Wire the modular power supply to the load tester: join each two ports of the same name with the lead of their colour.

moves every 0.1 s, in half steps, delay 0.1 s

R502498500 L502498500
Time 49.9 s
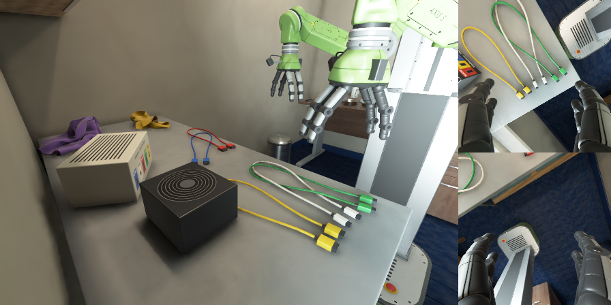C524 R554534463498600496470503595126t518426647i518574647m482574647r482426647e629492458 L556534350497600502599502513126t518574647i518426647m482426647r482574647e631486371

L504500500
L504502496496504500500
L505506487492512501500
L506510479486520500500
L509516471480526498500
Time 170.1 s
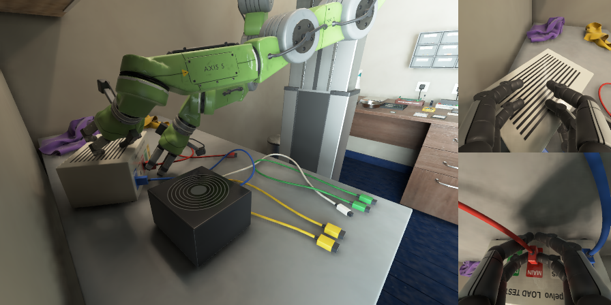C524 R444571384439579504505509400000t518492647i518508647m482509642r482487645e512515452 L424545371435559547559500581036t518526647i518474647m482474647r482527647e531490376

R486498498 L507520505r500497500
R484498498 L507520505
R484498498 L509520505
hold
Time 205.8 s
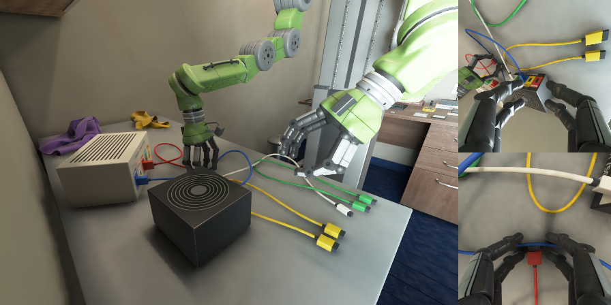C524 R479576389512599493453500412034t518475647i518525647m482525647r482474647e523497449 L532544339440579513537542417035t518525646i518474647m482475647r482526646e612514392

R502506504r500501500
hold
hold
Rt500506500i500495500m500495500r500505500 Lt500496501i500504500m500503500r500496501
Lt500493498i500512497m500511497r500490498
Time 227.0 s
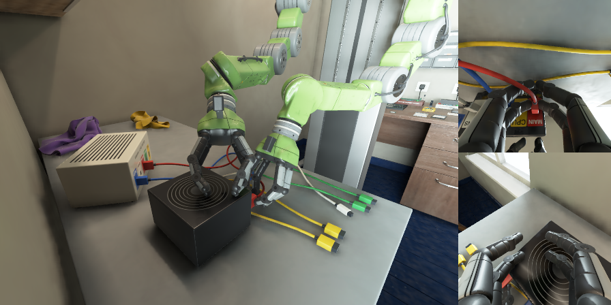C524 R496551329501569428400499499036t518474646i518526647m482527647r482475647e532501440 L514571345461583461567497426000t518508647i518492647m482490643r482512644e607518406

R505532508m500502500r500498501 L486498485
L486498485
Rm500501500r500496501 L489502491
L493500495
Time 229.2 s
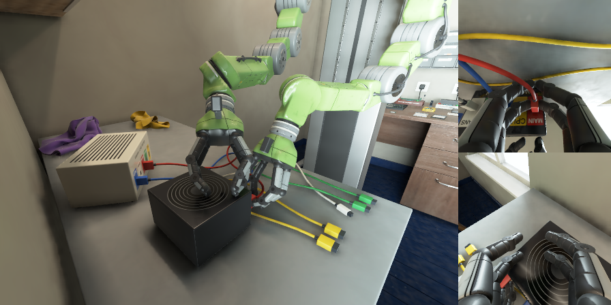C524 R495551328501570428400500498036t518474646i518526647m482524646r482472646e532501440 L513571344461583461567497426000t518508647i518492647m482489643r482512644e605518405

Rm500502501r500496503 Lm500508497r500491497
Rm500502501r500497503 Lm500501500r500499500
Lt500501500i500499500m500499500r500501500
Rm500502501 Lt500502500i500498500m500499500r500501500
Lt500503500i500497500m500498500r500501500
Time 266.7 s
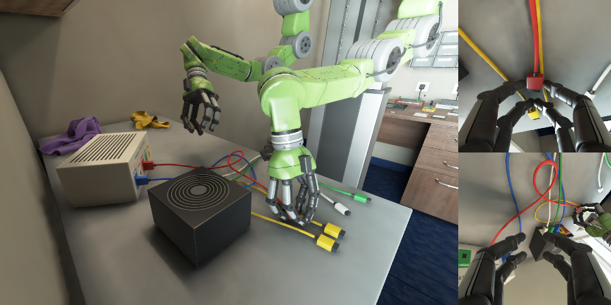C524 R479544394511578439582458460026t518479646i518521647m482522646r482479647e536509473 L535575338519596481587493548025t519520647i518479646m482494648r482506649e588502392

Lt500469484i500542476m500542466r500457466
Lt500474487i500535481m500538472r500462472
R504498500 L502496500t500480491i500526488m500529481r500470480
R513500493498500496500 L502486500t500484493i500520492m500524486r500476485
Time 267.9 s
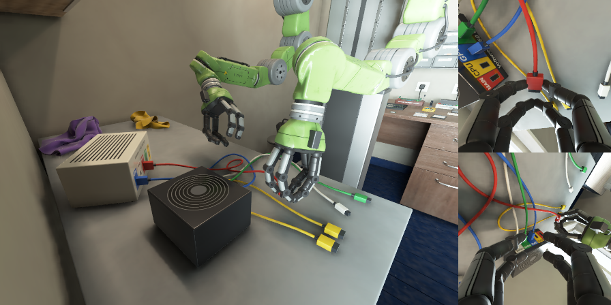C524 R499548380529565430573437471026t518479646i518521647m482522646r482479647e540512473 L529562341479596479595525520019t519517646i518482645m482495647r482505647e603507399

R563512455488496481500 L479480514486534542500t500468481i500543472m500544463r500456462
R556512458488496485500 L479480512486530538500
R548514463491496487500 L483482512488528536500t500469482
R535514468493498491500 L485486510487522530500
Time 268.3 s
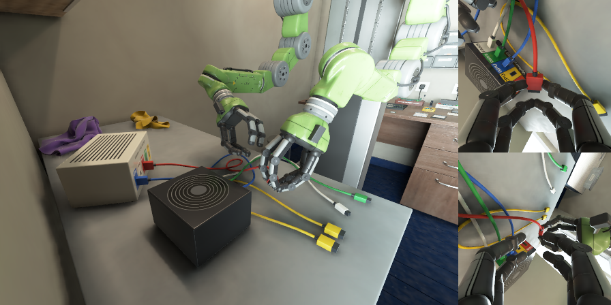C524 R512550370539555426565427480026t518479646i518521647m482522646r482479647e542514471 L523557344449583479586551494018t519516645i518482645m482495647r482504647e614514405

R525514471495498494500 L489490507488518523500
R516514478 L490492505492512517500t500471484i500541475m500542467r500458466
R511510487 L492494505495508513500t501477489i500533483m500535476r500465475
R505504493 Lt501483493i500525489m500527483r500472483
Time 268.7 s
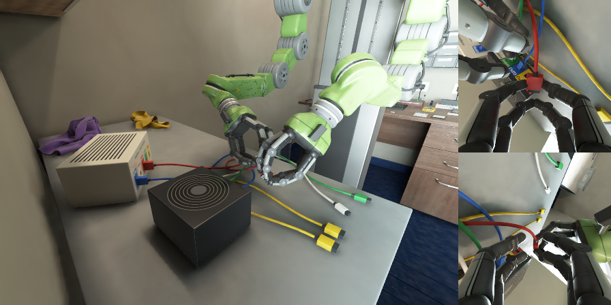C524 R517553364542552426562424482026t518479646i518521647m482522646r482479647e542515468 L520555345434573480575563480018t518516646i518482645m482495647r482504647e618517408

Lt500486494i500521491m500524486r500476486
L502498502500500502500
hold
hold
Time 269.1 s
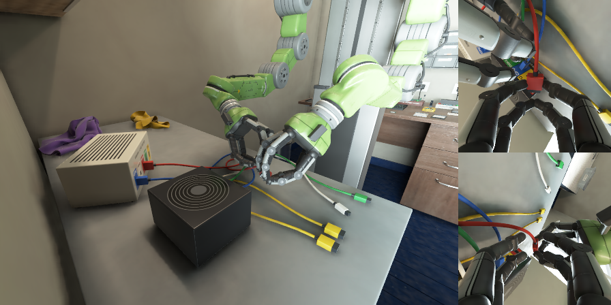C524 R517554363542552425562424482026t518479646i518521647m482522646r482479647e542515468 L520555345432571481573565479019t518517646i518482645m482495647r482505647e619517409

hold
hold
L500500502
L498500504
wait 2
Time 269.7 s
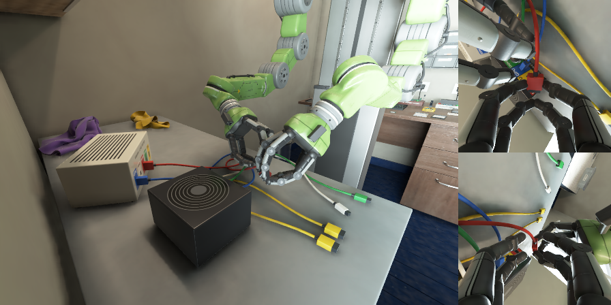C524 R517554363542552425562424482026t518479646i518521647m482522646r482479647e542515468 L519555345432571481573565479020t518517646i518482645m482495647r482505647e619517409

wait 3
Li499521491
Li499521491
Li499521491
Li499521491
Li498521491
Li498521491
Li498521491
Li498521491
Li498521491
Li498521491
Li498521491
Li498521491
Li498521491
Li498521491
Li498521491
Li498521491
R504500500498500498500e498488498 Lt501485494i498521491e498486498
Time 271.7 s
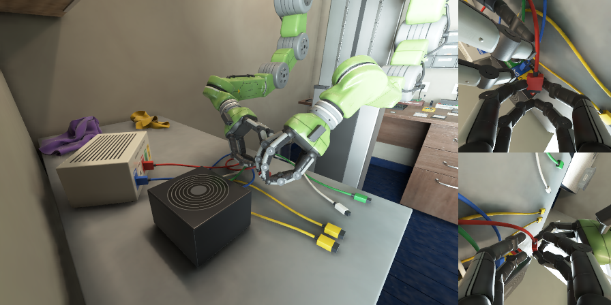C524 R517554363542552425562424482026t518479646i518521647m482522646r482479647e542515468 L519555345432571481573565479020t518517646i518482645m482495647r482505647e619517409

R507510491491500495500 Li498521491
R512518481487498493500 Li498521491
R517522474489498495500 Li498521491
R517518472494500499500 Li498521491
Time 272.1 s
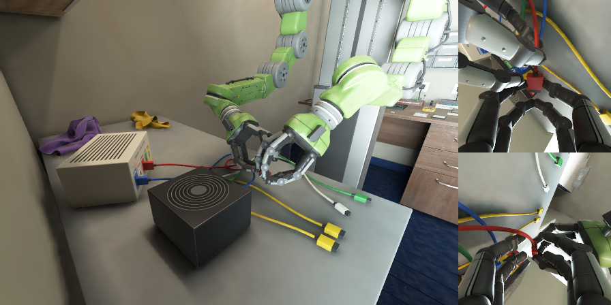C524 R519556360545546423560421488026t518479646i518521647m482522646r482479647e541514467 L519555345432571481573565479020t519518646i518482645m482495647r482505647e619516409

R516514478 Li498521491
R511506487 Li498521491
R506500495 Li498521491
Li498521491
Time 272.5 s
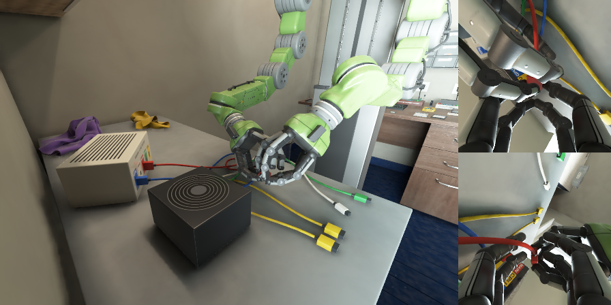C524 R522559356545544422559420489026t518479646i518521647m482522646r482479647e541515464 L519555345432571481573565479020t519518646i518482645m482495647r482505647e619516409

Li498521491
Li498521491
Li498521491
Li498521491
Li498521491
Rt500502500i500498500r500502500 Li498521491
Rt500513500i500491501m500486497r500516495 Li498521491
Ri500491501m500482493r500518493 Li498521491
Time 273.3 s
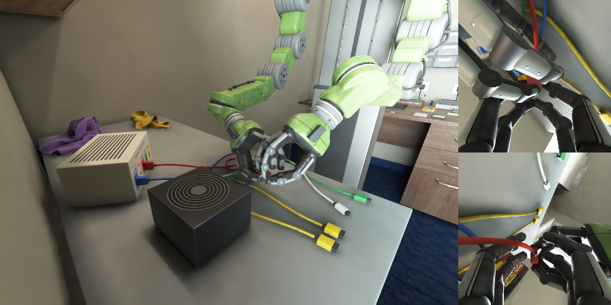C524 R522559356544544422559420489024t518480646i518520647m482521646r482480647e541515464 L519555345432571481573565479020t519518646i518482645m482495647r482505647e619516409

Ri500489500m500482493r500517493 Li498521491
Rm500483492r500517492 Li498521491
Rm500483491 Li498521491
Li498521491
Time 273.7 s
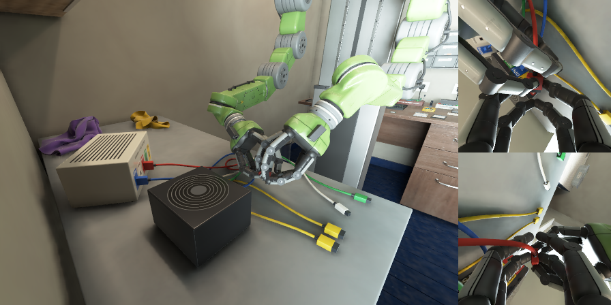C524 R522559356544544422559420489001t518492646i518509647m482511643r482488644e541515464 L519555345432571481573565479020t519517646i518482645m482495647r482505647e619516409

Rm500484492r500517492 Li498521491
Lt499485494i498522491
Li498522491
Li498522491
Lt500483493i498524489m500526484r500473484
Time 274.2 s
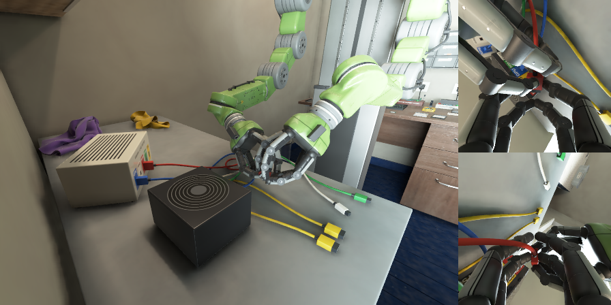C524 R522559356544544422559420489000t518492646i518508647m482511643r482488644e541515464 L519555345432571481573565479020t519517646i518482645m482495647r482505647e619516409

Lt500480491i498528486m500531480r500469480
Lt500478490i498531484m500533478r500466478
Lt500489496i499516494m500517491r500483491
Lt500501500i500500501m500500501r500500501
Li500499500m500499500r500501500
Lt500502500i500499500m500499500r500501500
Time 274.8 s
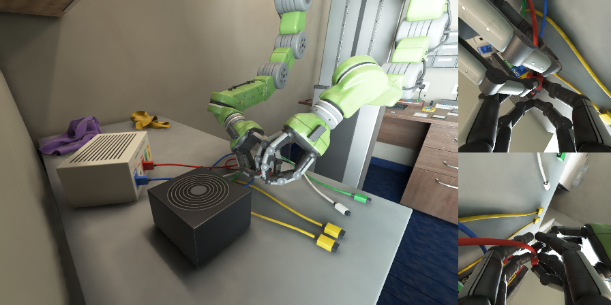C524 R522559356544544422559420489000t518492646i518508647m482511643r482488644e541515464 L519555345432571481573565479021t519518646i518481646m482494647r482506648e619516409

Lt500502500i500499499m500498499r500501499
Lt500504500i500498499m500497499r500503499
Lt500509500i500490500m500487499r500512499
Lt500508500i500488500m500482499r500519499
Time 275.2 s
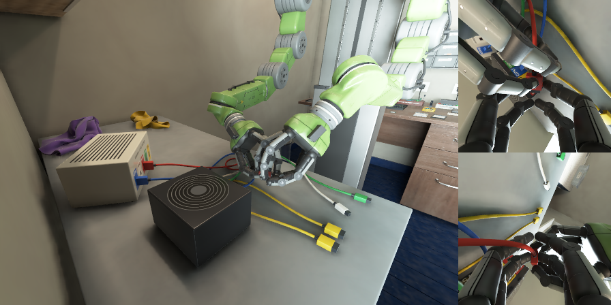C524 R522559356544544422559420489000t518492646i518508647m482511643r482488644e541515464 L519555345432571481573565479026t519521646i518479646m482492647r482508647e619516409

Lt500504500i500492501m500485500r500516500
Lt500499500i500499501r500509500
L508490503i500503501
L519480506502500500500i500504500
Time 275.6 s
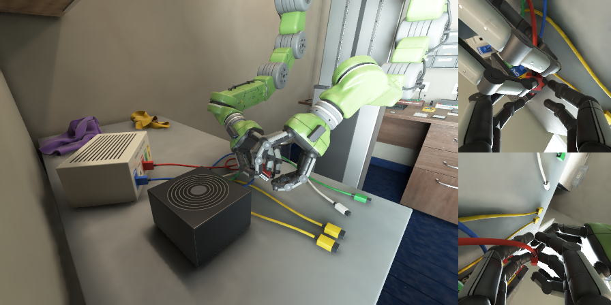C524 R522559356544544422559420489000t518492646i518508647m482511643r482488644e541515464 L519555345432571481573565479043t519528646i518469646m482475646r482525647e619516409

L525468507510494503500i500504500
L527458507521488506500
L510462497533480508500
L482478486545474509500
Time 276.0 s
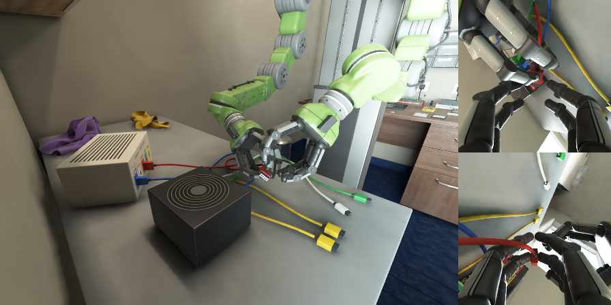C524 R522559356545544422559420489000t518492646i518508647m482511643r482488644e541515464 L524549346431571483573568487037t519526646i518473647m482474647r482526647e622514411

R500500500502502504500 L461490478553470508500
R502502498505506510500 L455496477555468508500
R504504498510512517500 L453496477555468506500
R506504499517518526500 L455496479555468506500
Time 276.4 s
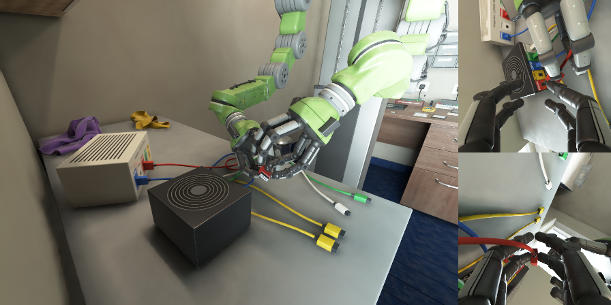C524 R521559356542547422562423486000t518492646i518508647m482511643r482488644e542515465 L517546342429570494566569528037t519526646i518474647m482474647r482526647e614511402

R508502499520524534500 L455494479555468504500
R508504497522526538500 L455496479557468502500
R506504495524526540500 L455496477556468500500
R505504491526526539500 L455498475556470498500
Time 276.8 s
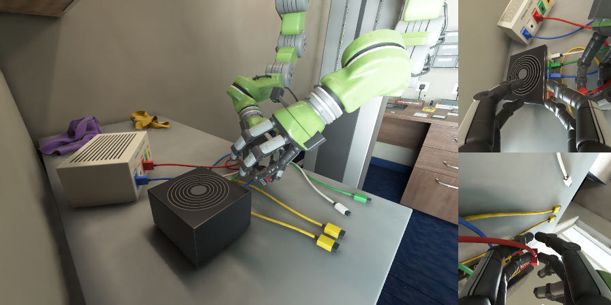C524 R522561355517564425574441466000t518492646i518508647m482510643r482488644e549515469 L507546338427568506553550568037t519526646i518474647m482474647r482526647e605505391

R505506491528526539500 L457498477552472496500
R505508493528526539500 L462498480546474495500
R505508493526526537500 L470506487538478494500
R503510492524522534500 L479514492530484495500
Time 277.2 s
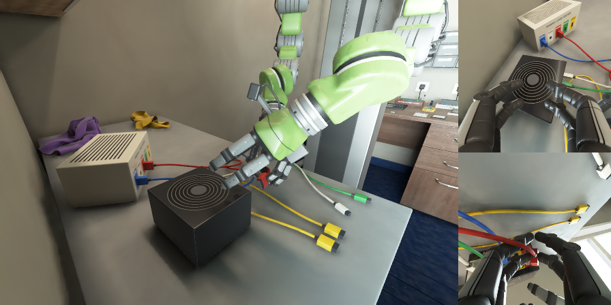C524 R522563354484578440578472443000t518492646i518508647m482510643r482488644e553512466 L498546333426566517537517591037t519526646i518474647m482474647r482526647e595497380

R497516488519518526500 L490520497522488498500
R488528483514514519500 L496520498512494499500
R486530483509508511500 L500520502
R489522487505504506500 L500516502500498500500
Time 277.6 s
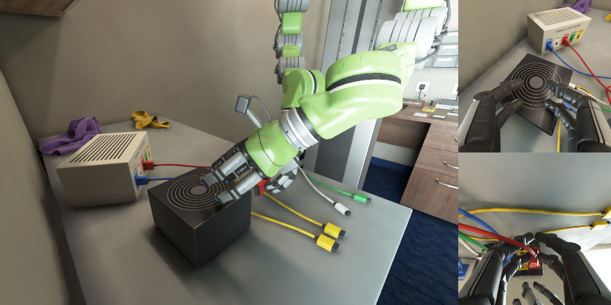C524 R520567351461580454572496431000t518492646i518508647m482510643r482488644e555510456 L494550331426564522529500596037t519526646i518474647m482474647r482526647e591494375

R493512495 L500518504
L503526506
R498502502 L503530506
hold
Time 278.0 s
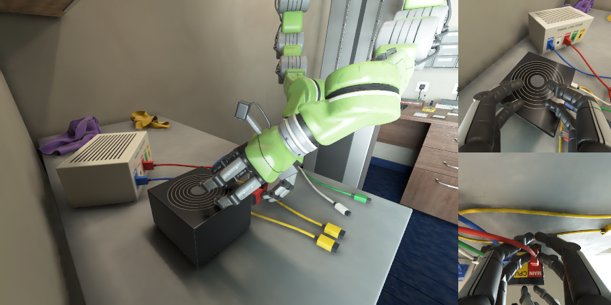C524 R519570349458580457571499430000t518492646i518508647m482510643r482488644e555510452 L494551331426563522528500596037t519526646i518474647m482475646r482527646e590495374

hold
Lm500499501
R498500498502500500500 L503530506m500498501
hold
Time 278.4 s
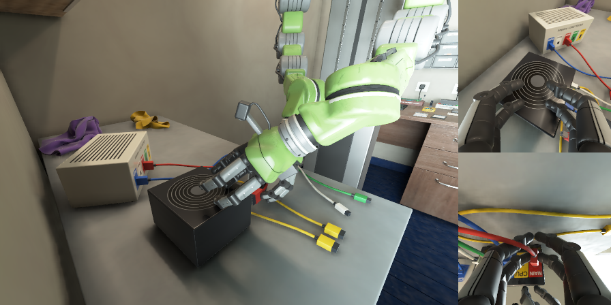C524 R518571349458580457571499430000t518492646i518508647m482510643r482488644e555510452 L494551331425563522528500596037t519526646i518474647m482475646r482527646e590494373

Lr500497502
Lm500497502
Lm500496502
Lr500497502
hold
Lm500496501
Lm500496501
Lr500497501
Lm500495501
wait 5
Lm500495501
hold
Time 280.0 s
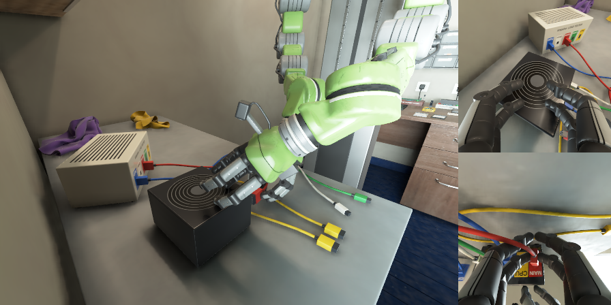C524 R518570349458580457571500430000t518492646i518508647m482510643r482488644e555510451 L494551331426563522528500596037t519526646i518474647m482474646r482526647e590494373

Lm500494501
hold
Lm500494502r500497501
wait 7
Lm500493502
hold
hold
R496504496500500504500
R495506492501498508500
R495506492501498510500
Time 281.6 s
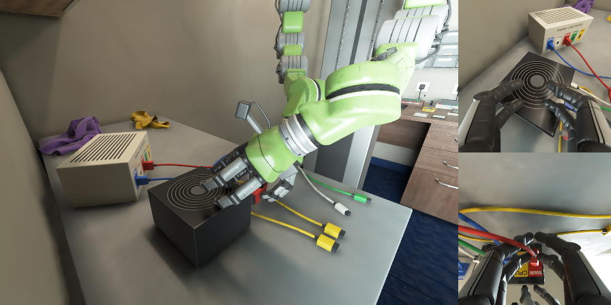C524 R518570349456579457571501430000t518492646i518508647m482510643r482488644e555510451 L494551331426563522528500596037t519526646i518474647m482474647r482526647e590494373

R493506493501498510500
R491504493501500508500
R493506493501500508500
R493506493
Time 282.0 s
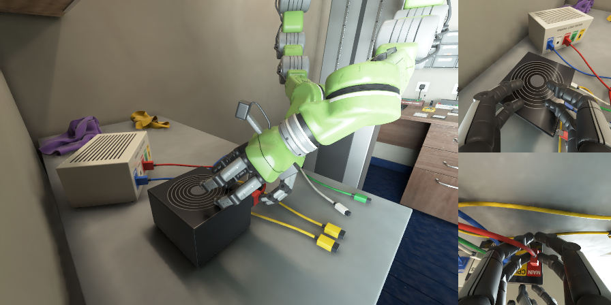C524 R517571348452576457572506430000t518492646i518508647m482510643r482488644e555510450 L494551331426563522528500596037t519526646i518474647m482474647r482526647e590494373

R493502493 Lm500492502
R491502493
R493504495
R493502495
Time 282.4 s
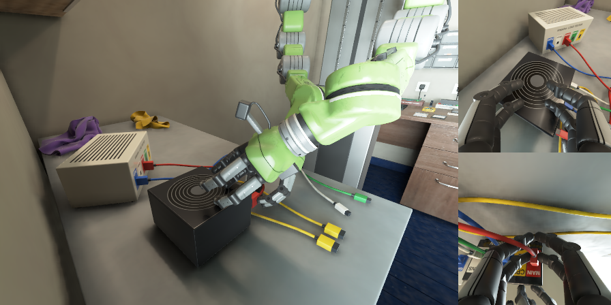C524 R516571346450575457572508431000t518492646i518508647m482510643r482488644e555510448 L494551331426563522528500596037t519526646i518474647m482474647r482526647e590494373

R493500493
R491500491
R491500493 L503532506
R491500493 L503532508r500498501
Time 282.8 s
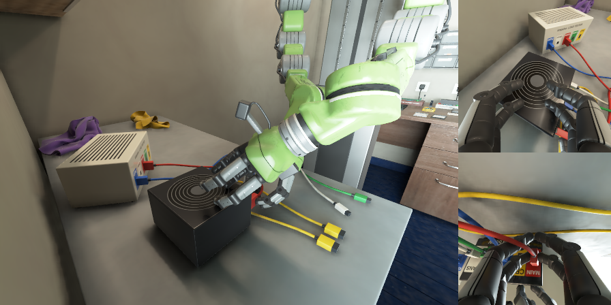C524 R515571345450576457572508431000t518492646i518508647m482510642r482488644e555509447 L494551331426563522528500596037t519526646i518474647m482474647r482526647e590494373

R489498489 L505532508
R487496487 Lm500493501
R484496484 L505532506
R484496482 L505532506r500501501
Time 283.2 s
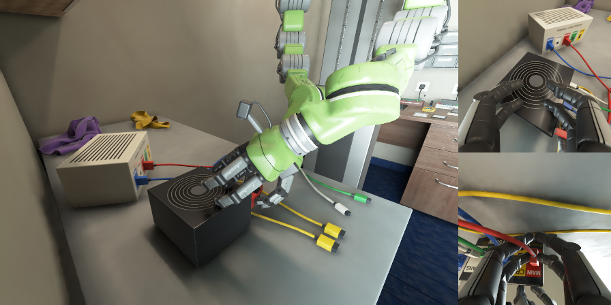C524 R514571345451576457572508431000t518492646i518508647m482510642r482488644e554509446 L494551332425563521528501596037t519526646i518474647m482472647r482523646e590495374

R484496484 Lm500495501r500502501
Lm500496501r500503501
Lm500496501
Lr500503501
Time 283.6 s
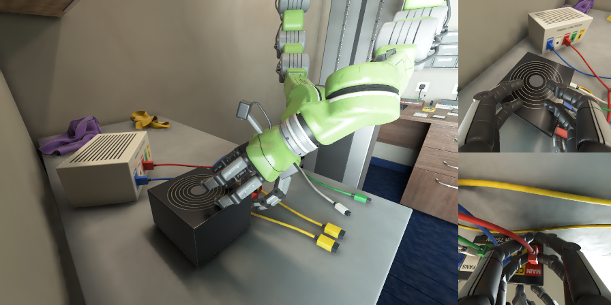C524 R513571343451576457572508431000t518492646i518508647m482510642r482488644e554508445 L494551332425563521528501596037t519526646i518474647m482472646r482524646e591495374

Lm500496501
Lm500497502r500503502
Lr500504502
hold
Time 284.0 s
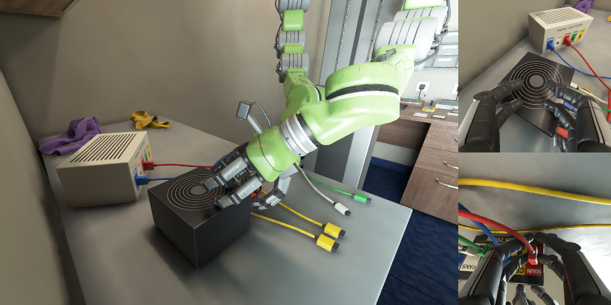C524 R512571343450576457572508431000t518492646i518508647m482509642r482488644e554508445 L494551332425563521528501596037t519526646i518474647m482473646r482525646e591495374

hold
hold
Lr500504502
R498500496
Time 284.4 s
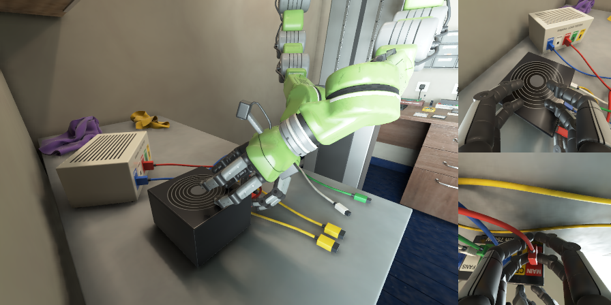C524 R512571343450576457572508431000t518492646i518508647m482509642r482488644e554508444 L494551331425563521528501596037t519526646i518474647m482474647r482525646e591495374

R498502496 L503532506m500497501
R500504498 L502532504
L500532504r500504502
R500504498
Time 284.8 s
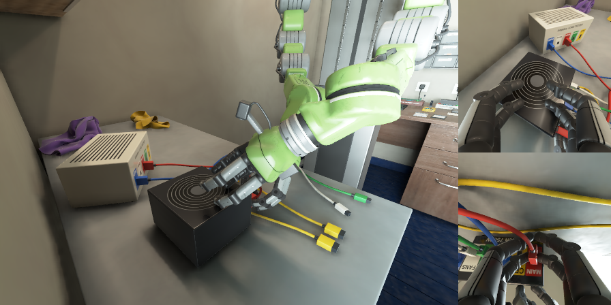C524 R512571343450575457572508431000t518492646i518508647m482509642r482487644e554508444 L494551331425563521528501596037t519526646i518474647m482475647r482526646e590495374

hold
Lm500495501
hold
Lm500494502
Lr500502502
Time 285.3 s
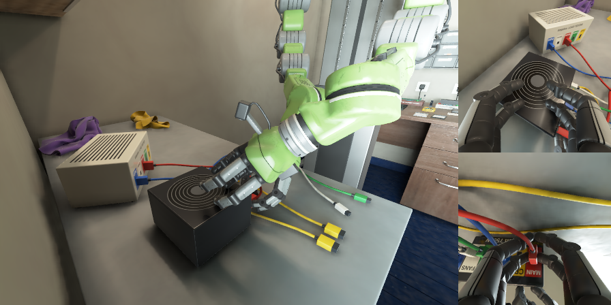C524 R513571343450575457572507431000t518492646i518508647m482509642r482487644e554508444 L494551331426563522528500596037t519526646i518474647m482475646r482527646e590494373

hold
Lm500493502
hold
Lr500501502
hold
Lm500492502
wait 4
Lm500491501r500501502
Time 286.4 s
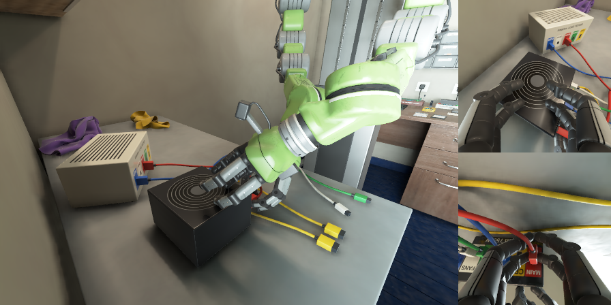C524 R513571343450575457572507431000t518492646i518508647m482509642r482487644e554508444 L494551331426563522528500596037t519526646i518474647m482475647r482527646e590494373

hold
Lm500491502
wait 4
R495498494507502491500
R493494491512506483500 L503532506
R493494489511504487500 L503532508
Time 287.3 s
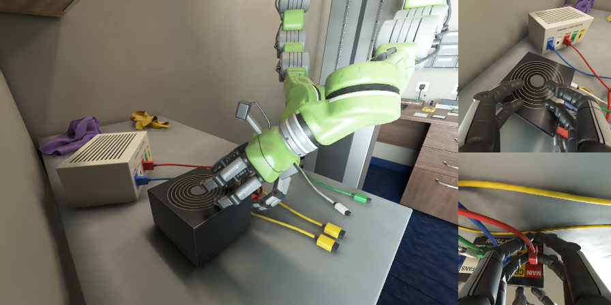C524 R512571343453579460571507430000t518492646i518508647m482509642r482487644e553507443 L494551331426563522528500596037t519526646i518474647m482474646r482526646e590494373

R491494487 L505532508
R489494487 L505532508m500493502
R489494487 L505532508
Lr500503502
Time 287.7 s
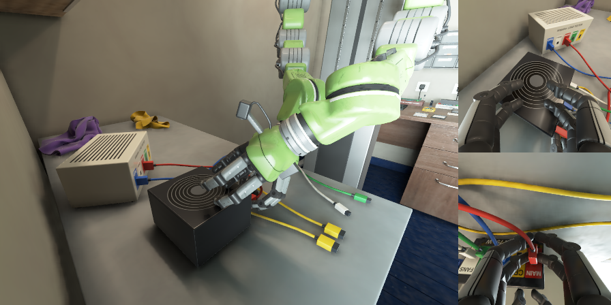C524 R512571343456582464570507429000t518492646i518508647m482509642r482487644e552504439 L494551332425563521528501596037t519526646i518474647m482472647r482524647e590495374

Lm500495501r500504502
Lm500496501
Lr500505502
hold
Lm500497501r500506502
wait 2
R493496491 Lm500498501r500507502
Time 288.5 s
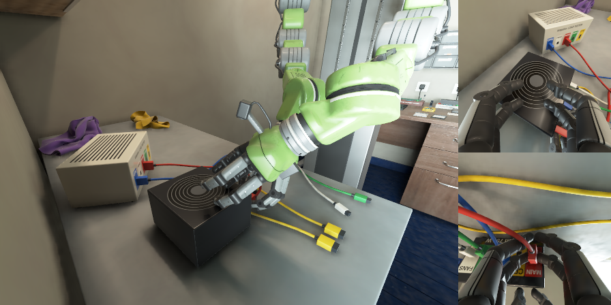C524 R512571342456582464570507429000t518492646i518508647m482509642r482487644e552504439 L494551332425563521528501596037t519526646i518474647m482472647r482525647e591495374

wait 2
R495498492 L503532506m500498501r500507502
R497500494 L502532504
R498500496 L500532504m500498501r500507502
R500502498
L501532506
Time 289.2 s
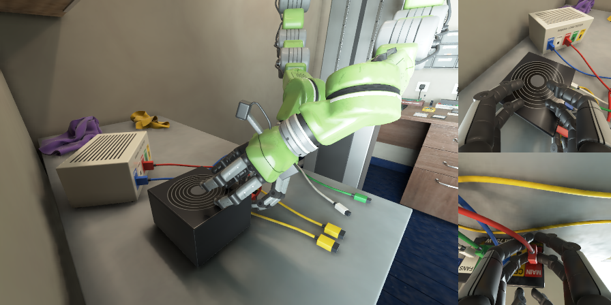C524 R512571342456582464570507429000t518492646i518508647m482509642r482487644e552504439 L494551331425563521528500596037t519526646i518474647m482475647r482527647e590495374

Lm500496501
Lm500495501r500504502
Lr500503502
Lm500494501
Lr500503502
Lr500502502
Lm500494501
hold
Lm500494501r500502502
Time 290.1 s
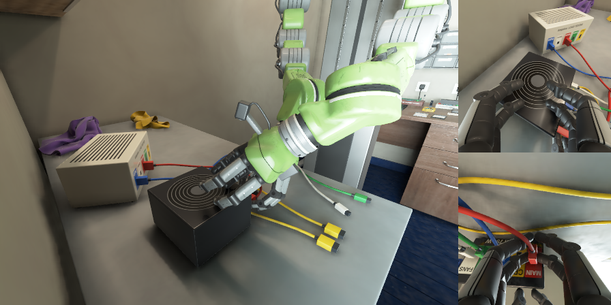C524 R512571342456582463570507429000t518492646i518508647m482509642r482487644e552504439 L494551331426563522528500596037t519526646i518474647m482475646r482527646e590494373

hold
Lm500494501r500502502
Lm500493502r500501502
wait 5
Lr500501503
hold
Lm500493502
Lr500501502
hold
Rm500493497r500510496
Rm500499500r500501500
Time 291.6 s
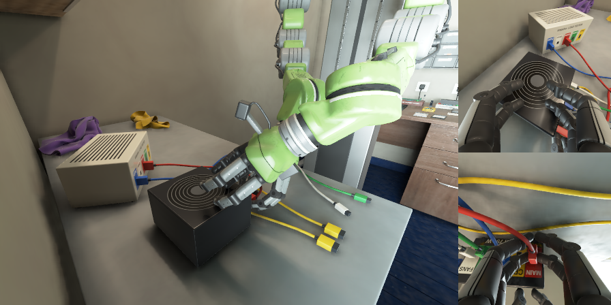C524 R512571342456582463570507429000t518492646i518508647m482509642r482487645e552504439 L494551331426563522528500596037t519526646i518474647m482474647r482526647e590494373

Rt500499500i500501500m500501500r500499500
Rt500498500i500502500m500502500r500499500
Rt500497500i500503500m500502500r500499499
Rt500497500i500504500m500503500r500499499 Lr500500501
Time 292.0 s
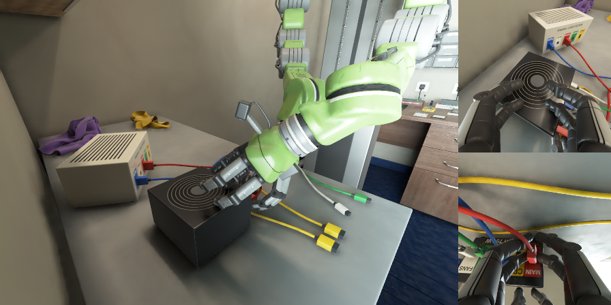C524 R512571342456582463570506429003t518490646i518509647m482510642r482483645e552504439 L494551331426563522528500596037t519526646i518474647m482474647r482526647e590494373

Rt500490500i500511500m500509502r500493500
Rm500510503r500491501 Lm500494502
Ri500507500m500508503r500493502
Rm500503502r500498501
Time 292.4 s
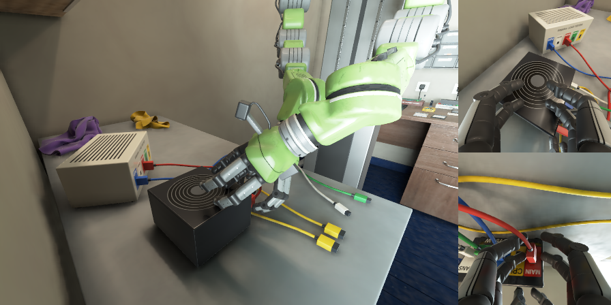C524 R512571342456582463570506429022t518481646i518519647m482519645r482476646e552504439 L494551331426563522528500596037t519526646i518474647m482474647r482527647e590494373

Rm500500501r500502500
Rm500499501r500504500
R498502500r500505500 Lr500499501
R500498504500500498500
R505496508500500496500
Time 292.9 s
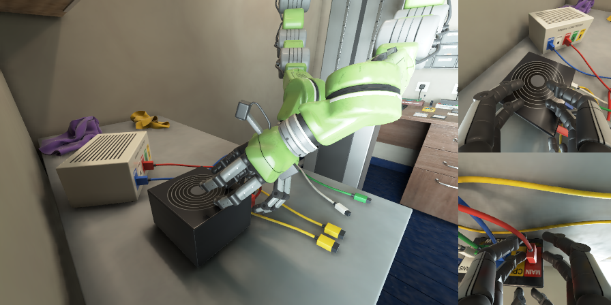C524 R512571342456582463570506429024t518480646i518520647m482520647r482479646e552504439 L494551331426563522528500596037t519526646i518474647m482474647r482527647e590494373

R509492513501498494500 Lm500493502r500498501
R512492517501498492500
R512490517501498492500
R512490517501498492500
